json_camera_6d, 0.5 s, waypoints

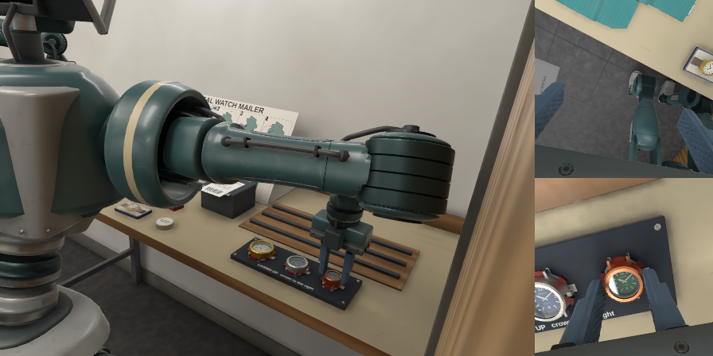R 137 194 751, -7 93 37, 83 26 -50, 38. L -536 -139 963, -7 93 37, 95 18 -27, 110. Base. Camera 486, 7 -93 -37
{"right": {"position": [0.137, 0.194, 0.751], "rotation": [0.557, -0.269, 0.786, 0.827, 0.263, -0.496], "gripper": 0.038}, "left": {"position": [-0.536, -0.139, 0.963], "rotation": [0.320, -0.330, 0.888, 0.945, 0.178, -0.274], "gripper": 0.110}, "base": [0.000, 0.000, 0.000]}

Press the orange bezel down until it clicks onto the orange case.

{"right": {"position": [0.136, 0.196, 0.751], "rotation": [0.557, -0.270, 0.786, 0.827, 0.263, -0.496], "gripper": 0.035}, "left": {"position": [-0.536, -0.139, 0.963], "rotation": [0.320, -0.330, 0.888, 0.945, 0.178, -0.274], "gripper": 0.110}, "base": [0.000, 0.000, 0.000]}
